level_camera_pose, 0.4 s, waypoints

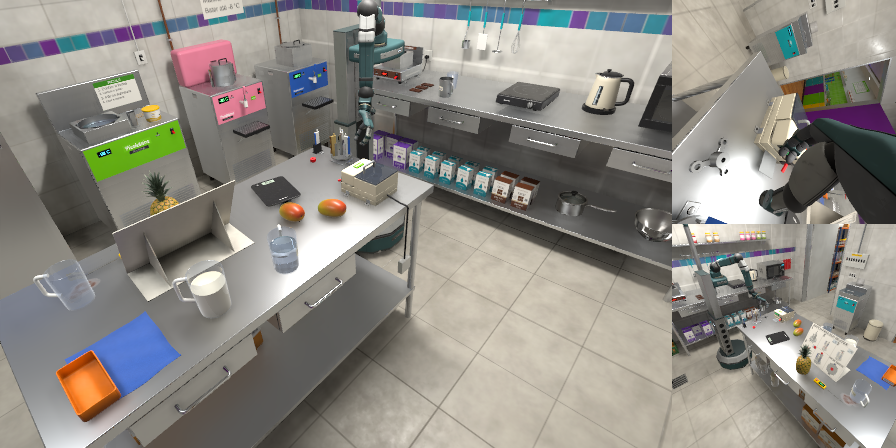R 76 779 1753, -48 84 -23, 43 -1 -90, 53, tips 15 12 124, 21 80 125, 4 80 125. Base. Camera 1823, -3 59 81, 100 5 0
R519695688452584477543499410053t500500500i500500500m500500500 B500500500

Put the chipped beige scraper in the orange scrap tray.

R515681690450584477541500409029t500511500i500489500m500488500
